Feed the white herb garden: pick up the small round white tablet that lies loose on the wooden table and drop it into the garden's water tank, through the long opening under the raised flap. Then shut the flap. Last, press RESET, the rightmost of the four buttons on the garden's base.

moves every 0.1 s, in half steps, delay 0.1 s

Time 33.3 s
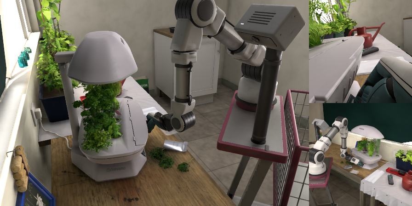C526 R475642472428570506490481598000t521545580i517548624m506543574r490540566e527519453

hold
hold
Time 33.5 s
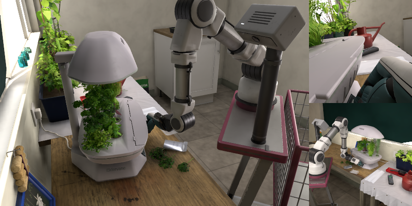C526 R475642472428569506490481598000t521545580i517548624m506543574r490540566e526520453

hold
R521480503
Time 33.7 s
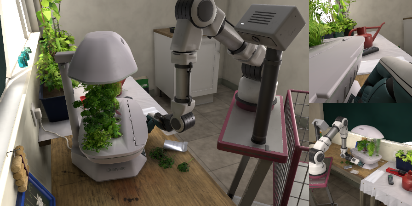C526 R475642472428569506490481598000t521545580i517548624m506543574r490540566e526520453

R549458508i500502501
R576448514i500498499
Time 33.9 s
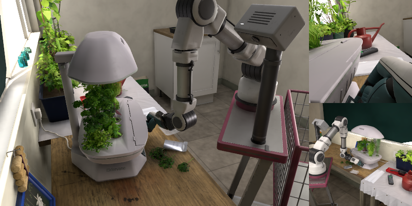C526 R478639473428569506490481598000t521545580i517551625m506543574r490540566e527518453

R589448514
R580458515
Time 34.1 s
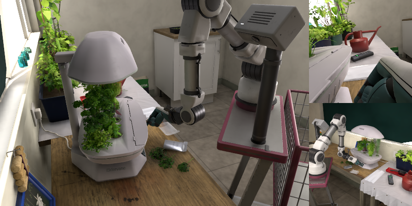C526 R486634474428570505489482598000t521545580i517549624m506543574r490540566e532513454

R563468513
R537482506i500500501
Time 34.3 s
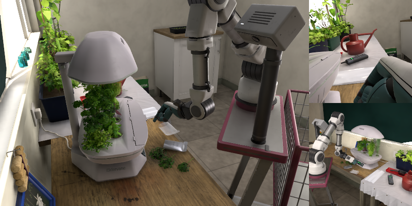C526 R494630476428569505489482598000t521545580i517548624m506543574r490540566e536508454

R514492502
hold
